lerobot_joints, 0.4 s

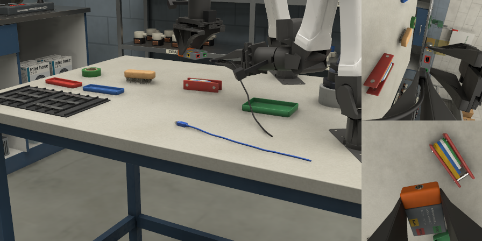R joints 36 20 80 80 91 -92, 382 -122 123, 1 -2 -100, -78 -62 0, 44. L joints 69 10 156 -69 117 -88, 308 -20 112, 74 -66 -11, 7 -9 99, 8. Camera 470 1230 365, -5 -95 -31, -100 5 -1
{"right_j1.pos": 36.4, "right_j2.pos": 20.4, "right_j3.pos": 80.2, "right_j4.pos": 79.5, "right_j5.pos": 91.4, "right_j6.pos": -91.9, "right_grip.pos": 59, "left_j1.pos": 68.9, "left_j2.pos": 10.4, "left_j3.pos": 156.1, "left_j4.pos": -69.2, "left_j5.pos": 116.7, "left_j6.pos": -88.0, "left_grip.pos": 11}

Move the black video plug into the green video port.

{"right_j1.pos": 37.3, "right_j2.pos": 20.4, "right_j3.pos": 80.6, "right_j4.pos": 78.5, "right_j5.pos": 86.0, "right_j6.pos": -92.8, "right_grip.pos": 53, "left_j1.pos": 70.3, "left_j2.pos": 10.4, "left_j3.pos": 155.3, "left_j4.pos": -68.2, "left_j5.pos": 116.9, "left_j6.pos": -87.6, "left_grip.pos": 0}
